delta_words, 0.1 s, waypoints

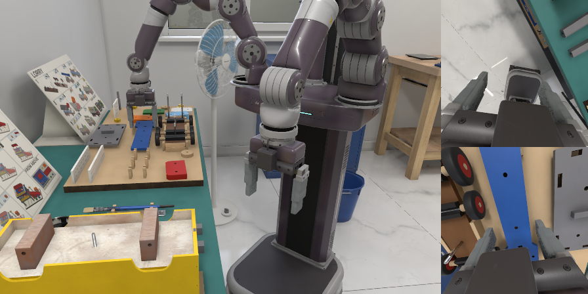R -279 412 1167, 1 100 0, -99 1 -11, 74. L 109 359 582, 0 100 0, -79 0 62, 94. Base. Camera 483, 0 40 92, 100 -1 0

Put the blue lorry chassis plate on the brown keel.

R left 1 down 5 near 2 cw 1 L right 1 tipaway 0 B500500500
